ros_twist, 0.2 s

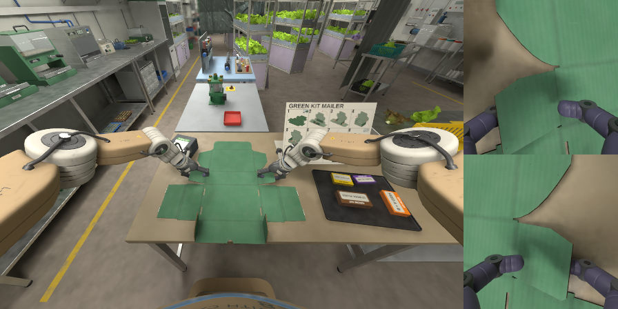R 544 -163 11, 25 31 -92, 5 -95 -31, 35, tips 0 -26 130, 0 25 131. L 553 150 11, 23 -32 -92, -11 -95 31, 36, tips 0 27 130, 0 -26 130. Base. Head 0 44. Camera 104 0 594, 72 0 -70, 0 -100 0

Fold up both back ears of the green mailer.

right_twist: {linear: {x: 0.011, y: 0.054, z: -0.037}, angular: {x: -0.68, y: 0.01, z: -0.16}}
right_gripper: {position: 0.035}
right_thumb: {thumb_x: 0.000, thumb_y: 0.000, thumb_z: 0.000}
right_index: {index_x: 0.000, index_y: 0.000, index_z: 0.000}
left_twist: {linear: {x: 0.004, y: -0.032, z: 0.000}, angular: {x: 0.22, y: -0.02, z: 0.04}}
left_gripper: {position: 0.036}
left_thumb: {thumb_x: 0.000, thumb_y: 0.000, thumb_z: 0.000}
left_index: {index_x: 0.000, index_y: 0.000, index_z: 0.000}
cmd_vel: {linear: {x: 0.000, y: 0.000}, angular: {z: 0.00}}
head: {pan: 0.00, tilt: 0.00}
